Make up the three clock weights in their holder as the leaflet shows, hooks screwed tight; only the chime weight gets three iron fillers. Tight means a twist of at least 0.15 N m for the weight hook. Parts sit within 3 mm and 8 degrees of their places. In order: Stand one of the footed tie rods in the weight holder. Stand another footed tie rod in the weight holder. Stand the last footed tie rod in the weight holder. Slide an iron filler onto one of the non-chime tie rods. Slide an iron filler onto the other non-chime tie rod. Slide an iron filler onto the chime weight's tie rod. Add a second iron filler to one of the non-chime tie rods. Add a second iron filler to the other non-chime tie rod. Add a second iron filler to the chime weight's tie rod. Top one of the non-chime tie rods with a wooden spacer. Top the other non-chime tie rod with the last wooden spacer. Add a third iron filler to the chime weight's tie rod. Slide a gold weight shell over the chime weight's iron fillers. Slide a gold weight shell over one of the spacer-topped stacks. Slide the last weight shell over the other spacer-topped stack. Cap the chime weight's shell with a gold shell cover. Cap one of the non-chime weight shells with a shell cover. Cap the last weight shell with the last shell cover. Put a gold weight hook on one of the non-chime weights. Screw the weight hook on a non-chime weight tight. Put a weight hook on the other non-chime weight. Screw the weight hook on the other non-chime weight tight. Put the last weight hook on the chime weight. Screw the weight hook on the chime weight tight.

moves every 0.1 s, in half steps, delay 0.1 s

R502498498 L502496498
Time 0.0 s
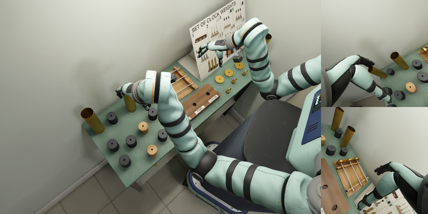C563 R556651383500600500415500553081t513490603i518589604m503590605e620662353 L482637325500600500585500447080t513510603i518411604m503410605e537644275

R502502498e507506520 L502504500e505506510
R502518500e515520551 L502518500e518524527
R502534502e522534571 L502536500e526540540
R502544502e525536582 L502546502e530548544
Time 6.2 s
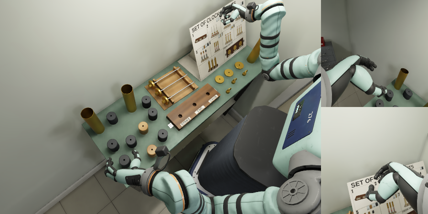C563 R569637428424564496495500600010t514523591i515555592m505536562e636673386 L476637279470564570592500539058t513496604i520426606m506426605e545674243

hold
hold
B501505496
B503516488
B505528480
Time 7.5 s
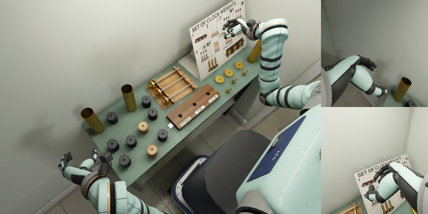C563 R568637405425564514519500598011t514523591i515555592m505536562e622673346 L442637282487564576599500516058t513496604i520426606m506426605e498674231

B506536474
B504524482
B502512491
hold
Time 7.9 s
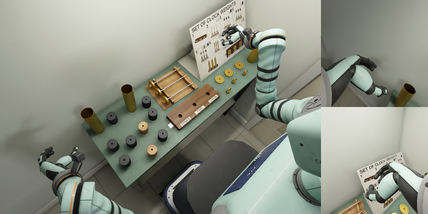C563 R566636397426565520526500597011t514523591i515555592m505536562e618673337 L431637284493564576600500509058t513496604i520426606m506426605e487674230

hold
hold
hold
R473516484500490492500
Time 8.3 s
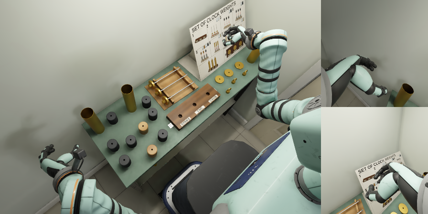C563 R567637399426564519526500597011t514523591i515555592m505536562e617673338 L433637286493564576600501509058t513496604i520426606m506426605e487674230

R449540473499480486500
R440550469499474482500
R434552464499470480500 L504496500
R432554462499470480500
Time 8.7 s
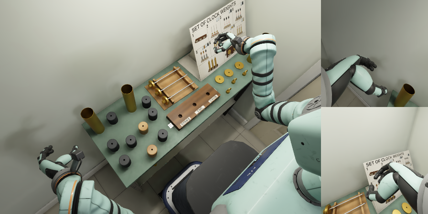C563 R556647392432573508510499599011t514523591i515555592m505536562e616675335 L432637285493564576600500509058t513496604i520426606m506426605e487674230

R430554460501470480500
R430558456503468478500
R433562454503468478500
R434568456503470480500
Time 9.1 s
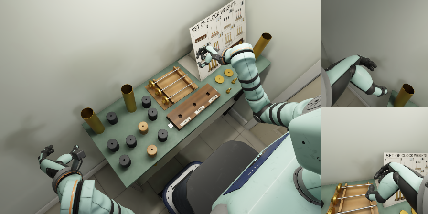C563 R542659384443582496489498599011t514523591i515555592m505536562e615675333 L432637285493564576600500509058t513496604i520426606m506426605e487674230

R436572460503470480500
R440576465503468480500
R442580469503468482500
R445584473505468484500
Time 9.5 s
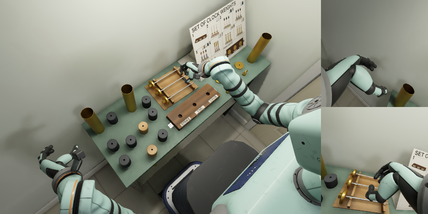C563 R528676375459590486466499594011t514523591i515555592m505536562e612676333 L432637285493564576600500509058t513496604i520426606m506426605e487674230

R451584477507468484500
R465578482509472486500
R479566489507476490500
R490536493504486494500
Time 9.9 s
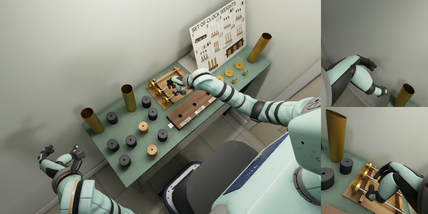C563 R517697370476596483443500582011t514523591i515555592m505536562e609674335 L432637285493564576600500509058t513496604i520426606m506426605e487674230

hold
R502498500
hold
hold
hold
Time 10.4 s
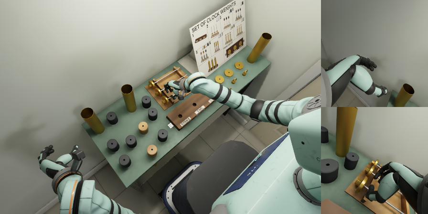C563 R516700369478596484440500580011t514523591i515555592m505536562e609674335 L432637285493564576600500509058t513496604i520426606m506426605e487674230

R500516502
R500534502
R500536498
R498532496
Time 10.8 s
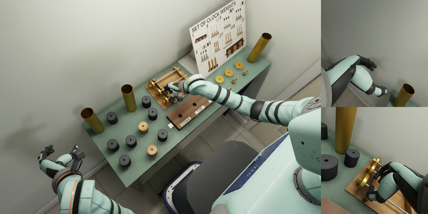C563 R516706370479596484440500580011t514523591i515555592m505536562e609675334 L432637285493564576600500509058t513496604i520426606m506426605e487674230

R498524496
R498516498
R500506498
hold
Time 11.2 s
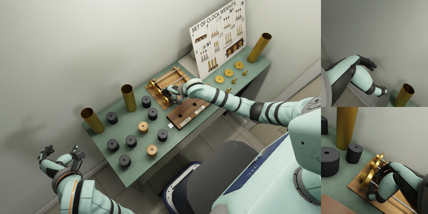C563 R515711369478596484440500580011t514523591i515555592m505536562e609675334 L432637285493564576600500509058t513496604i520426606m506426605e487674230

hold
Rt500503500i500497500
Rt500505500i500495500
Ri500495500
Ri500495500
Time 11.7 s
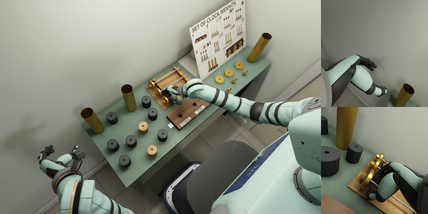C563 R515711369478596484440500580005t514527591i515551592m505536562e609675334 L432637285493564576600500509058t513496604i520426606m506426605e487674230

Rt500502500i501495500
Ri501495500
Rt500502500i501495500
Rt500503500i500495500
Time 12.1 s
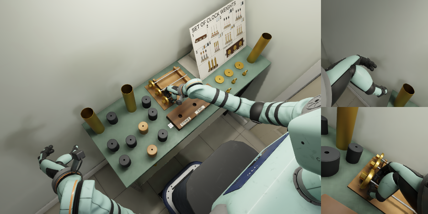C563 R515711369478596484440500580000t515529591i516546592m505536562e609675334 L432637285493564576600500509058t513496604i520426606m506426605e487674230

Rt500504500i500499500
Rt500500499i500499499
Rt501505496i502493495m500500499
Rt501511493i502488492m500500497
Rt502514492i503486490
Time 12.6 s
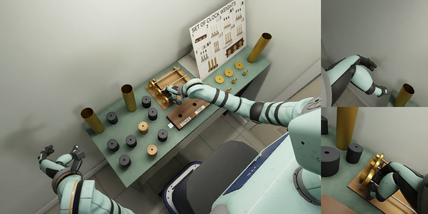C563 R515711369478596484440500580000t515530590i517544592m505536562e609675334 L432637285493564576600500509058t513496604i520426606m506426605e487674230

Ri501487491m500500497
Rt502514493i502486491m500500497
Ri503487491
Rt502514492m500500497
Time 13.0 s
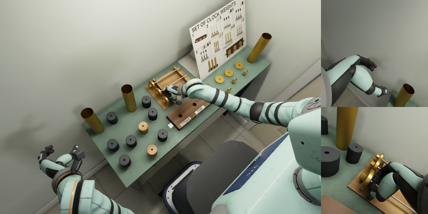C563 R515711369478596484440500580000t514531590i516543591m505537558e609675334 L432637285493564576600500509058t513496604i520426606m506426605e487674230

hold
R502492500
R502484500m500500498
R500474500e499494510
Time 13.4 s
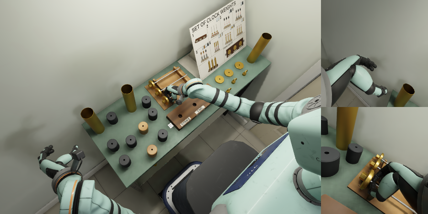C563 R515710369479596484440500580000t514531590i516543592m505537555e609675334 L432637285493564576600500509058t513496604i520426606m506426605e487674230

R500466498
R502462498m500501499
R502460500
R502466498
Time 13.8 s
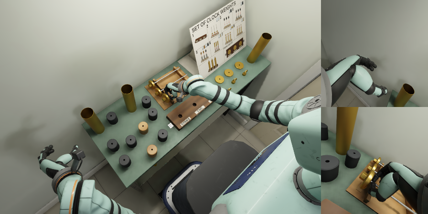C563 R515702369478596484440500580000t514531590i516543592m505537553e609674335 L432637285493564576600500509058t513496604i520426606m506426605e487674230

R502472498
hold
R502492500
hold
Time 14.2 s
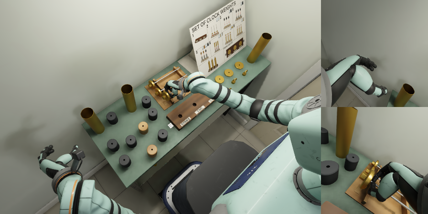C563 R515699369478596484440500580000t514531590i516543592m505538553e608674336 L432637285493564576600500509058t513496604i520426606m506426605e487674230

hold
R500488498506494492500
R500482496513488485500
R500480492519486483500
R501480490523486481500
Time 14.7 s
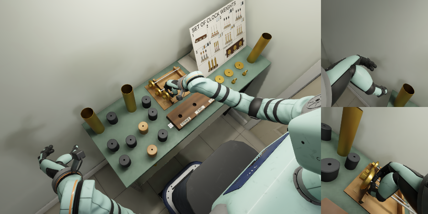C563 R515698369487599489435499576000t514531590i516543592m505538553e607673337 L432637285493564576600500509058t513496604i520426606m506426605e487674230

R501480488525486479500
R503484488525486481500
R505486486527486482500
R505486486527486482500
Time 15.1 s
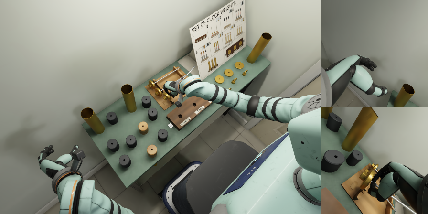C563 R516694367503599511426495567000t514531590i516543592m505538553e603672339 L432637285493564576600500509058t513496604i520426606m506426605e487674230

R505488484527488484500
R507490484527488484500
R507492484527486484500e498494508
R509492482527486484500e497494510
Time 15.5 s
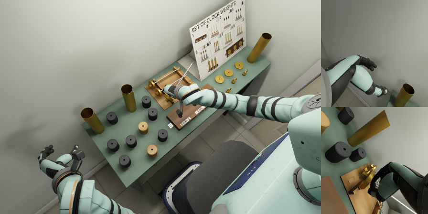C563 R517693365514593533419492558000t514531590i516543592m505538553e603671339 L432637285493564576600500509058t513496604i520426606m506426605e487674230

R509492482525486483500
R509494482525486483500
R511496483527486484500
R513498481527484484500
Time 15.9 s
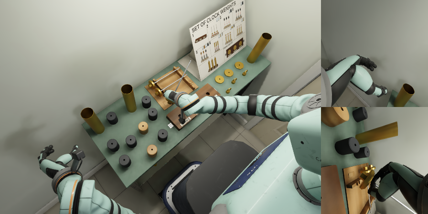C563 R519692361520582553412492546000t514531590i516543592m505538553e603671340 L432637285493564576600500509058t513496604i520426606m506426605e487674230

R513498481527484484500
R513498481527482486500
R511500481525482485500
R513500481525482485500
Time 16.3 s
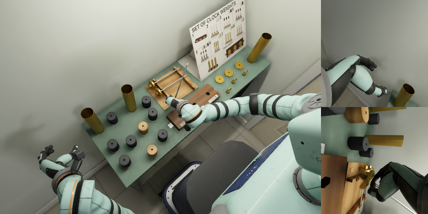C563 R522692358521566572406494532000t514531590i516543592m505538553e605670342 L432637285493564576600500509058t513496604i520426606m506426605e487674230

R513500481527482488500e509490517
R513502479527482489500e509488519
R515504477527480491500
R517504477527480491500
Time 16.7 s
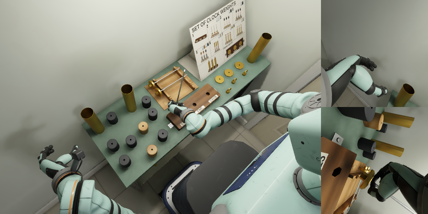C563 R524693354514548587401497517000t514531590i516543592m505538553e607668345 L432637285493564576600500509058t513496604i520426606m506426605e487674230

R518504473526482493500
R520506471526482495500
R520506469524482497500
R520506469520486499500
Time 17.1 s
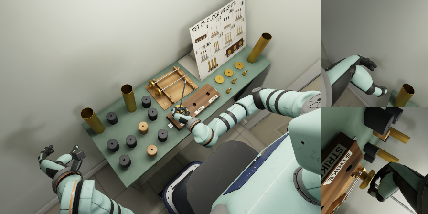C563 R527694349503531595400499504000t514531590i516543592m505538553e609667346 L432637285493564576600500509058t513496604i520426606m506426605e487674230

R513502481512494499500
hold
hold
hold
hold
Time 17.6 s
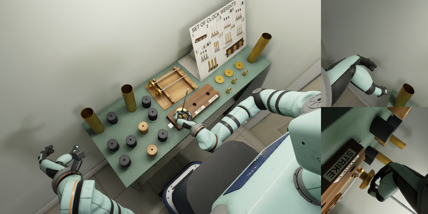C563 R529694346499524597400500499000t514531590i516543592m505538553e611668346 L432637285493564576600500509058t513496604i520426606m506426605e487674230

R502508502500498500500
R502518504502498500500
R502518502504498502500e494498504
R502518500e494498504
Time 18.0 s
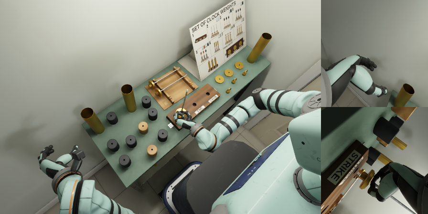C563 R529698346498522597400499498000t514531590i516543592m505538553e610667346 L432637285493564576600500509058t513496604i520426606m506426605e487674230

R502514500
R502510498
R502508498
R502506498
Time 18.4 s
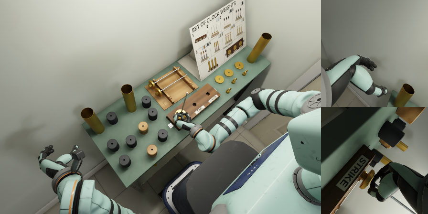C563 R529701346498522598400499498000t514531590i516543592m505538553e610668345 L432637285493564576600500509058t513496604i520426606m506426605e487674230

hold
R502498500
hold
hold
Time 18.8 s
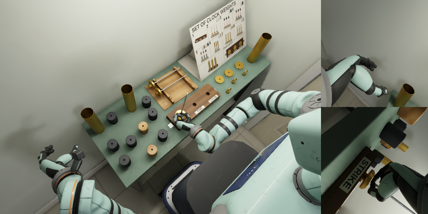C563 R529702346498522598400499498000t514531590i516543592m505538553e610668345 L432637285493564576600500509058t513496604i520426606m506426605e487674230

R502502498
R502508498
R502506498
R502502498t502511494i502490493
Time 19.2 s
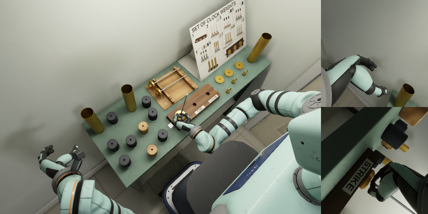C563 R529704346498522598400499498000t515531590i516543592m505538553e610668345 L432637285493564576600500509058t513496604i520426606m506426605e487674230

Rt501504498i501496498
Rt500499500i500501500
Rt500498500
R502498500t500498500i500502500
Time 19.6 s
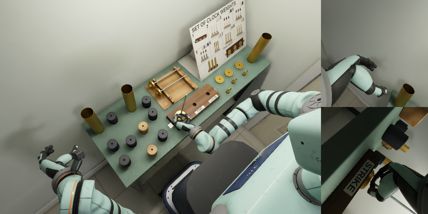C563 R529704346498522598400499498000t515530590i516545592m505538553e610669345 L432637285493564576600500509058t513496604i520426606m506426605e487674230

Rt500497500i500502500
Rt500494500i499507500m500500501
Rt499492501i498511500m500499505
Rt499495501m500499506
Rt500499500i499505500m500499506
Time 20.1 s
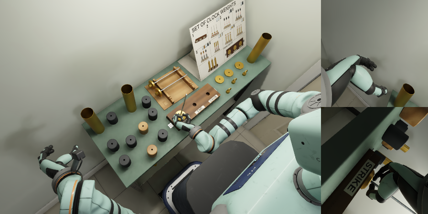C563 R529704346498522597400499498009t514523591i515553592m505537556e610668345 L432637285493564576600500509058t513496604i520426606m506426605e487674230

Rm500500504
Rm500500503
hold
hold
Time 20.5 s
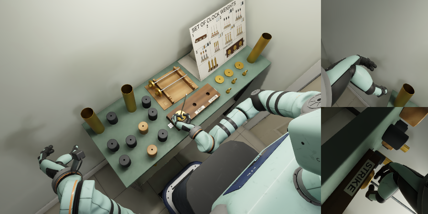C563 R529704346498522597400499498010t514523590i514556592m505536562e610668345 L432637285493564576600500509058t513496604i520426606m506426605e487674230

R500496496498502500500
R497486486490506499500
R493476476482510501500
R487464475476514503500
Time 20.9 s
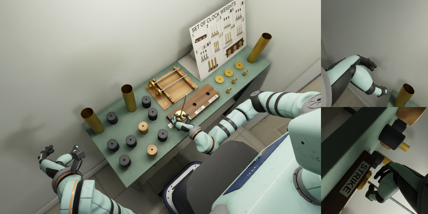C563 R529703344501527596400499501010t515523590i514556592m505536562e610669344 L432637285493564576600500509058t513496604i520426606m506426605e487674230

R477454481472518506500
R473450490472518506500e473512474
R470446498471518508500e469508478
R470444506471518510500e467508476
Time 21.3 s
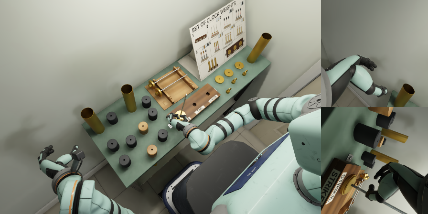C563 R523694341511548587401497515010t515523590i514556592m505536562e606673337 L432637285493564576600500509058t513496604i520426606m506426605e487674230

R469444512471516510500
R469446518471516512500
R471448522473516514500
R472450528473514514500
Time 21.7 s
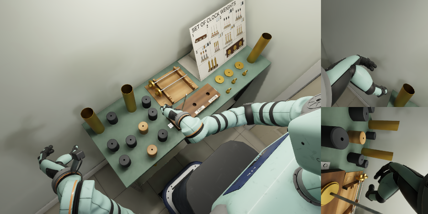C563 R515681344517570569405493530010t515523590i514556592m505536562e596674331 L432637285493564576600500509058t513496604i520426606m506426605e487674230

R472454532473514514500
R474458539473516516500e464488502
R478462543473514516500e469480520
R477468547473514516500e476472539
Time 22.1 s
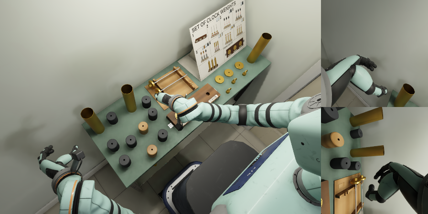C563 R509673352515585550410490543010t515523590i514556592m505536562e588672331 L432637285493564576600500509058t513496604i520426606m506426605e487674230

R479474551475514517500e485464551
R483482557475514519500e497462560
R484490561473514518500e501466552
R486500565473514516500e502476536
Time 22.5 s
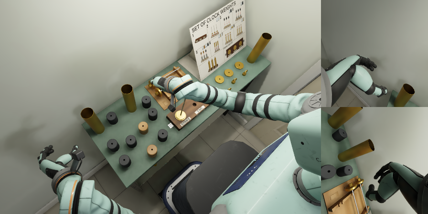C563 R504670363509594533416489553010t515523590i514556592m505536562e586666340 L432637285493564576600500509058t513496604i520426606m506426605e487674230

R486510567473516516500e504480528
R488526571473516516500
R490542574473514516500
R494558574473516516500
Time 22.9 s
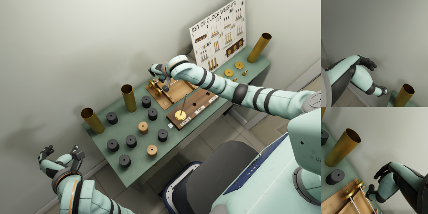C563 R500676379499600508425494566010t515523590i514556592m505536562e586660348 L432637285493564576600500509058t513496604i520426606m506426605e487674230

R496570570475516517500
R497580560477516517500
R499582548477518519500
R500568530481516517500
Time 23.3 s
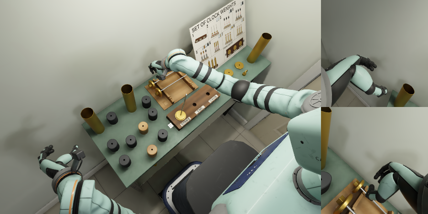C563 R498691391488599491434499575010t515524590i514556592m505536562e587659349 L432637285493564576600500509058t513496604i520426606m506426605e487674230

R501550514487512515500
R502528504493508510500
R504508498
hold
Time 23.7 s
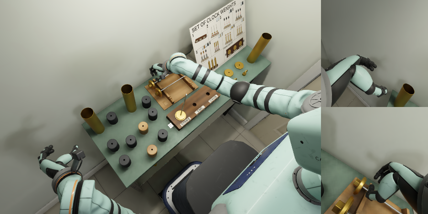C563 R498701394479596483441501580010t515524590i514556592m505536562e587660348 L432637285493564576600500509058t513496604i520426606m506426605e487674230

hold
R500514496500498502500
R500530494
R500534494
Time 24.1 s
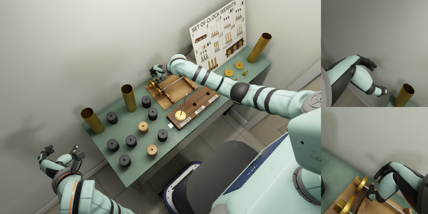C563 R498704394478596483440500580010t515524590i514556592m505536562e587660347 L432637285493564576600500509058t513496604i520426606m506426605e487674230

R500532494
R500524496
R500516496
R500506498
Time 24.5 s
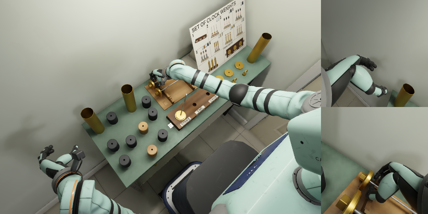C563 R497710393478596483440500580010t515524590i514556592m505536562e586661346 L432637285493564576600500509058t513496604i520426606m506426605e487674230

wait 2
Rt500502500i500497500
Rt500504500i501495500
Ri501495500
Rt500503500i501494500
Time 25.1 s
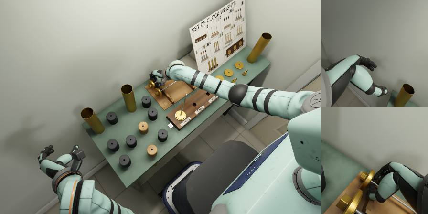C563 R497711393478596483440500580006t515526590i515553592m505536562e585661346 L432637285493564576600500509058t513496604i520426606m506426605e487674230

Ri500495500
Rt500502500i500495500
Rt500502500i501495499
Rt500503500i501495499
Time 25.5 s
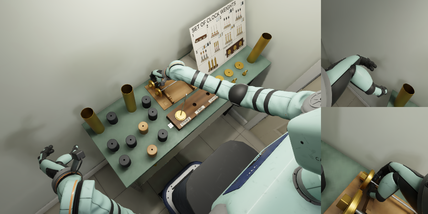C563 R497711393478596483440500580001t515528590i515547592m506536562e585661346 L432637285493564576600500509058t513496604i520426606m506426605e487674230

Rt500504500
Rt500502499i500498499
Rt501508495i501493495m500500498
Rt502513492i503488491m500500497
Rt502513492i503487491
R502498498t502514492i503487491m500500497
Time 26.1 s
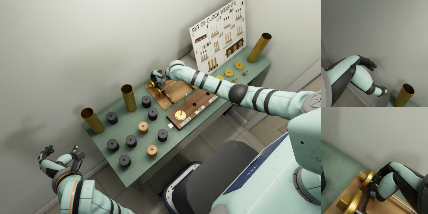C563 R497711393478596483440500580000t515531590i516544591m506536560e585661346 L432637285493564576600500509058t513496604i520426606m506426605e487674230

hold
Rm500500497
hold
R502496498
R502492498m500500498
R502484498
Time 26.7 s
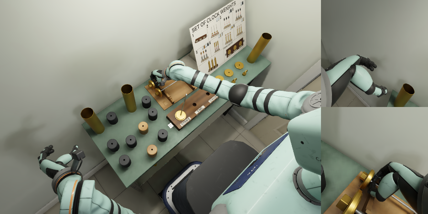C563 R497711393478596483440500580000t515531590i516544591m506536556e585661346 L432637285493564576600500509058t513496604i520426606m506426605e487674230

R502472500
R502466500m500501498
R502460498
R502460498
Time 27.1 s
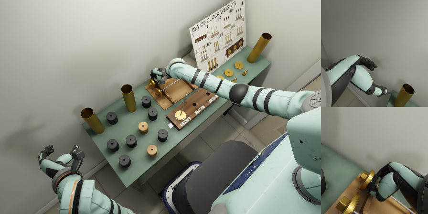C563 R497707393478596483440500580000t515531590i516543591m506537554e586661346 L432637285493564576600500509058t513496604i520426606m506426605e487674230

R502466498
R502472500
R502482500
hold
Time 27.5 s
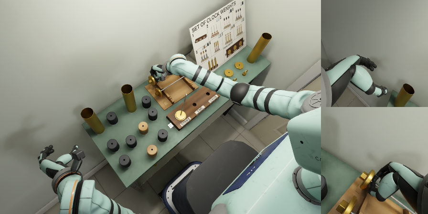C563 R497700393478596483440500580000t515531590i516543591m506538553e587660347 L432637285493564576600500509058t513496604i520426606m506426605e487674230

hold
R506478496504492492500
R512462495511484485500
R518460493515478483500
